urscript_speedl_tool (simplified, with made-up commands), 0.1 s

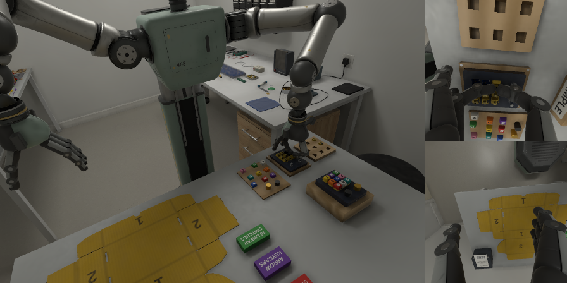R -430 341 428, 0 100 0, 89 0 46, 126, tips 0 -75 145, 23 74 147, 0 74 147, -23 74 147. L 244 576 703, 0 100 -1, 47 -1 -88, 0, tips 0 10 129, 23 -82 144, 0 -8 131, -23 -79 145. Base. Camera 603, -6 56 82, 99 10 0

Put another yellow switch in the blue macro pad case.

right: speedl(in_tool([0.000, 0.000, 0.000, 0.00, 0.00, 0.00]), a=5)
right: rq_move(0)
right: set_thumb([0.000, 0.000, 0.000])
right: set_index([0.000, 0.000, 0.000])
right: set_middle([0.000, 0.000, 0.000])
right: set_ring([0.000, 0.000, 0.000])
left: speedl(in_tool([0.000, 0.000, 0.000, 0.00, 0.00, 0.00]), a=5)
left: rq_move(255)
left: set_thumb([0.000, 0.020, 0.000])
left: set_index([0.000, 0.000, 0.000])
left: set_middle([0.000, -0.020, 0.000])
left: set_ring([0.000, 0.000, 0.000])
set_base([0.000, 0.000, 0.00])
